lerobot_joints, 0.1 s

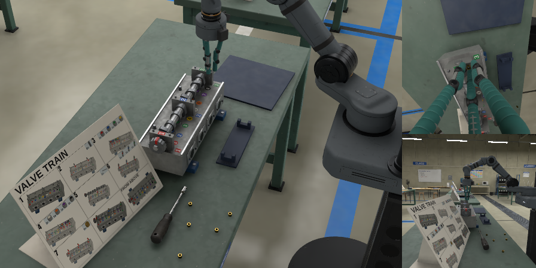R joints 33 -24 38 78 -21 75 -149, 614 -157 172, 0 0 -100, -88 -48 0, 17. Torso joints 757. Base. Camera 57 1404 1320, 27 -70 -66, -93 -36 1
{"j1.pos": 33.3, "j2.pos": -23.8, "j3.pos": 38.0, "j4.pos": 78.3, "j5.pos": -21.2, "j6.pos": 75.3, "j7.pos": -149.3, "grip.pos": 13, "t1.pos": 756.9, "forward.pos": 0.0, "left.pos": 0.0, "turn_left.pos": 0.0}

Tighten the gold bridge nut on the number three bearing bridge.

{"j1.pos": 33.6, "j2.pos": -24.3, "j3.pos": 38.0, "j4.pos": 78.3, "j5.pos": -21.2, "j6.pos": 75.3, "j7.pos": -153.9, "grip.pos": 0, "t1.pos": 756.9, "forward.pos": 0.0, "left.pos": 0.0, "turn_left.pos": 0.0}
